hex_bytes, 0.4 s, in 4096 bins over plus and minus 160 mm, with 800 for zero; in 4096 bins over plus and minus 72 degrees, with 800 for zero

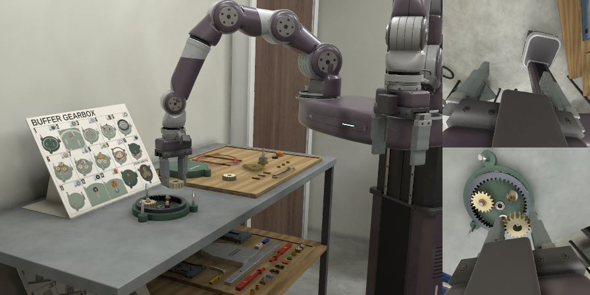R -130 394 1442, 0 100 1, 80 -1 61, 47. L 342 209 983, 0 100 0, -42 0 91, 94. Base. Camera 483, 0 20 98, 100 -1 0

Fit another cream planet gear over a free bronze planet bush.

71C65281280580284E9A98027FC802800800800000800800800
